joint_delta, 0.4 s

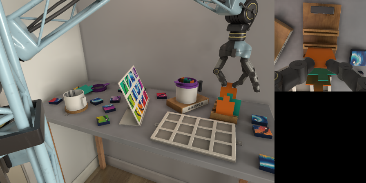R joints 95 53 5 58 -5 68 56, 23 -871 141, -1 0 -100, -83 -56 1, 18, tips 0 -22 175, 30 98 176, 0 19 178, -30 98 176. Torso joints 445. Base. Camera -460 -209 420, 84 -38 -39, -43 -90 -5

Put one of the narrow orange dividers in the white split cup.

R505468514457493576502485t500506498i500500500m500491497r500500500 T501 B500500500
